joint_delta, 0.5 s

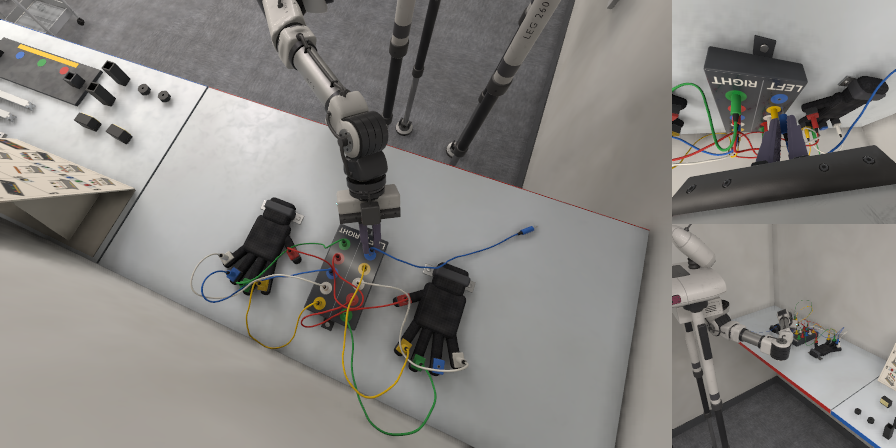R joints 65 82 -95 126 60 -54 31, 744 74 934, 54 38 -75, -59 81 0, 11. Torso joints 675. Base. Camera 873 119 1534, -21 -21 -95, -50 86 -7

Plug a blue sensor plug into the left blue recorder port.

R512483485503472515497490
